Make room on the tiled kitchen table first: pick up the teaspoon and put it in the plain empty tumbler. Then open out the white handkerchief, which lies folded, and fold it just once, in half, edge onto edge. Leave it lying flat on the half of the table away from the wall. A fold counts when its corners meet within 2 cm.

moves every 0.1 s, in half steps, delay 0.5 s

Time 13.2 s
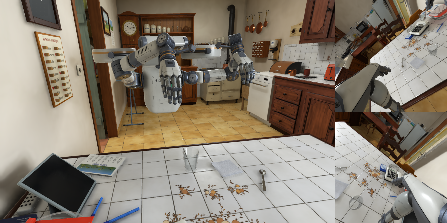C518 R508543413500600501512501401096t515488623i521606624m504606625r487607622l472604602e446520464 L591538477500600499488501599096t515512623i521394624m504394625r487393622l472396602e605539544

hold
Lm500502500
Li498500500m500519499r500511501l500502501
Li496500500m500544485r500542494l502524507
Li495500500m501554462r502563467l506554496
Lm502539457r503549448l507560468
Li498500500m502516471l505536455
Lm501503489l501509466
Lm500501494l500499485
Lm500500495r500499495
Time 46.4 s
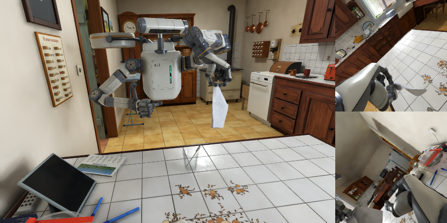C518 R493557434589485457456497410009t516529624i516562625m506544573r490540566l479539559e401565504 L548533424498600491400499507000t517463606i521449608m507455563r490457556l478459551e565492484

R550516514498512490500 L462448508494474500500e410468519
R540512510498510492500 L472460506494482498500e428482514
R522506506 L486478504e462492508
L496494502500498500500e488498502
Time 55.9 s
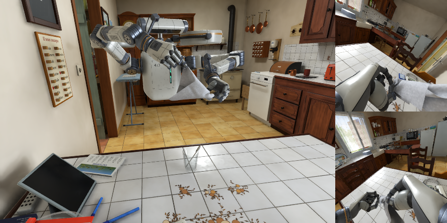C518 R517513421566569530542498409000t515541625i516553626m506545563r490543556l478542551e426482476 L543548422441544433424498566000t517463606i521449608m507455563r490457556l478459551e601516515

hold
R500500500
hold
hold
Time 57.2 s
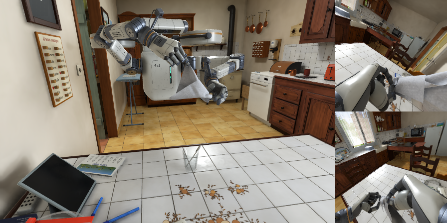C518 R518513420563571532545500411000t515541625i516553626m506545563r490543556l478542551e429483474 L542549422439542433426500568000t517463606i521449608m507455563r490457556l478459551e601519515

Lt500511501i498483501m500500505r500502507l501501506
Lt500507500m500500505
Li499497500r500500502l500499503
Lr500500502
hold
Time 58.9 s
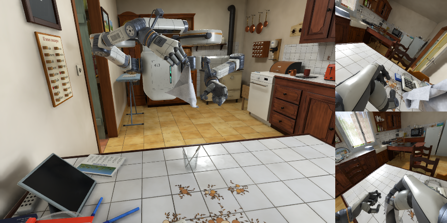C518 R518513420563571532546500411000t515541625i516553626m506545563r490543556l478542551e425495469 L542549422439542433426500568016t517475606i517431608m507457574r490460566l478461560e601519515

R496500500500518500500 L510502520496494502500
R494500500498526500500e486490506 L512502528496488502500e506520520
R494502500500532500500 L510502532494486502500
R492500498500536498500 L506504534492484504500
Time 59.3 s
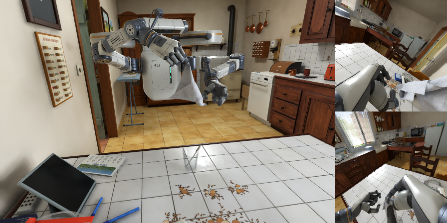C518 R518513420563571532546500411000t515541625i516553626m506545563r490543556l478542551e426502466 L542549422439542433426500568016t517475606i517431608m507457574r490460566l478461560e601519515

R492500498500538498500 L502502534490482504500e500524504
R494500500500538500500e494464518 L492506530490480504500e492534484
R494502500500538500500 L478508522490480504500e482548464
R492502498502536500500 L466508516488480504500e470560448
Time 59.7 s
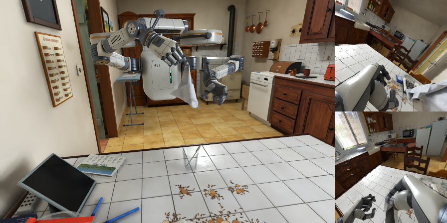C518 R517513420567571520529500404000t515541625i516553626m506545563r490543556l478542551e422501468 L544549427443539427422502562016t517475606i517431608m507457574r490460566l478461560e603522519

R492502498502536500500 L460510512488478504500e458568438
R494500498500538500500 L456510510488478504500e448564432
R496500500500538498500 L456510510488478504500e438564436
R496500500500538498500 L456510510488478502500e430570446
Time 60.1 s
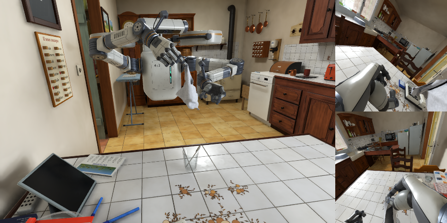C518 R516513419571571500501499400000t515541625i516553626m506545563r490543556l478542551e420494471 L543550433454531417413503550016t517475606i517431608m507457574r490460566l478461560e601529516

R496502498500538500500 L456510508490478502500e424572458
R496502498502536500500 L454510508490480504500e420574472
R496502498502536500500 L452510508488480504500e410594501
R494502498500538500500 L452510508488478504500e404600523
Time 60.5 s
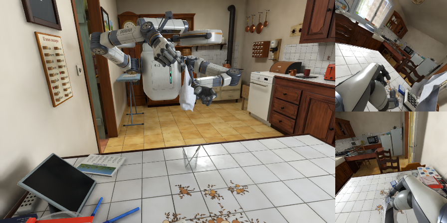C518 R514513417568571481473500404000t515541625i516553626m506545563r490543556l478542551e424489473 L534552436467522408406504535016t517475606i517431608m507457574r490460566l478461560e590543502

R496500498500538500500 L454510510488478504500e402586529
R496502498500536500500 L458508510488480504500e412560523
R496502498500536500500 L460508508490482504500e418544521
R498500498500536500500 L464506506492484502500e430530516
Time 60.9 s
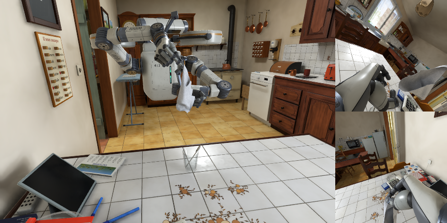C518 R513514416560571463448500415000t515541625i516553626m506545563r490543556l478542551e431484473 L525554437482514403402503519016t517475606i517431608m507457574r490460566l478461560e573561497

R498500498500538500500 L470506506492486502500e442520514
R498502498500538500500 L482504504e466512510
R498502496500538500500
R498504496500536500500
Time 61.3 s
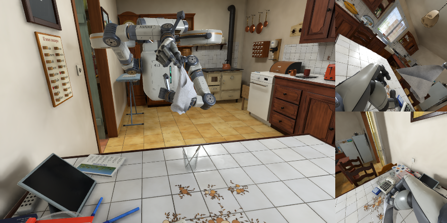C518 R511514415548571448426500433000t515541625i516553626m506545563r490543556l478542551e441481473 L517556439497507400400501503016t517475606i517431608m507457574r490460566l478461560e553575502

R498502496500536500500 L500500498
R496500496500536500500e552528494
R496500496500538500500e554540488 L500500500
R498504494500538500500
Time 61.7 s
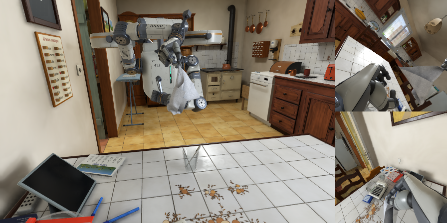C518 R510514414531571436410500456000t515541625i516553626m506545563r490543556l478542551e454480474 L513557440504504400400500496016t517475606i517431608m507457574r490460566l478461560e545578504

R498504494500536500500
R498502496500530500500
R498500496500526500500
R498500496500516500500
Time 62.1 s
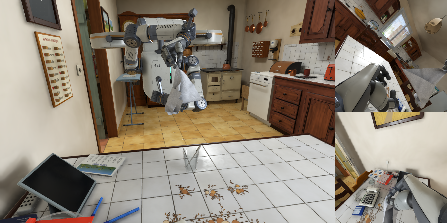C518 R509514413512571430401500483000t514541625i516553626m506545563r490544556l478542551e465486473 L513557440504503400400500496016t517475606i517431608m507457574r490460566l478461560e545578504

hold
hold
hold
R500498500
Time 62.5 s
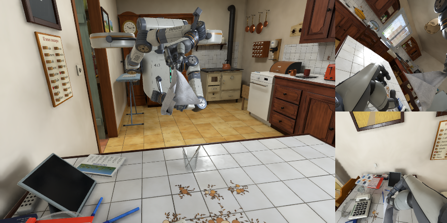C518 R508515412495571430400500507000t514541625i516553626m506545563r490543556l478542551e478491476 L513557440504503400400500496016t517475606i517431608m507457574r490460566l478461560e545578504

hold
hold
hold
hold
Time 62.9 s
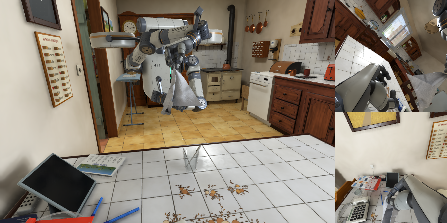C518 R507515412494571430400500509000t514541625i516553626m506545563r490543556l478542551e479491476 L513557440503503400400500497016t517475606i517431608m507457574r490460566l478461560e545578504

hold
hold
hold
hold
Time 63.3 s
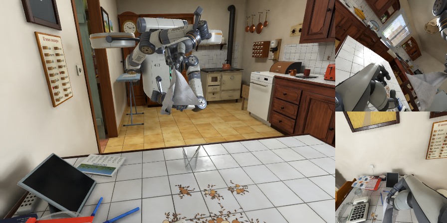C518 R507515412494571430400500509000t514541625i516553626m506545563r490544556l478542551e479491476 L513557440503503400400500497016t517475606i517431608m507457574r490460566l478461560e545578504

hold
hold
hold
hold
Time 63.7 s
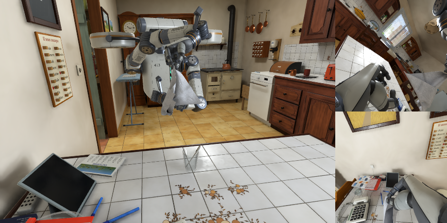C518 R507515412494571430400500509000t514541625i516553626m506545563r490543556l478542551e479491476 L513557440503503400400500497016t517475606i517431608m507457574r490460566l478461560e545578504

hold
hold
hold
hold
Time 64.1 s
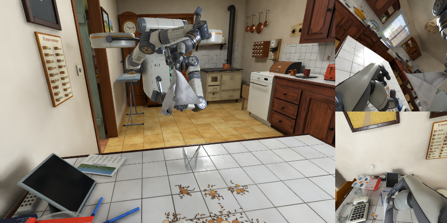C518 R507515412494571430400500509000t514541625i516553626m506545563r490543556l478542551e479491476 L513557440503503400400500497016t517475606i517431608m507457574r490460566l478461560e545578504

hold
hold
R498500500504492504500 L512500504500504500500e514508516
R494500502508484510500 L524500508502512500500e532516534
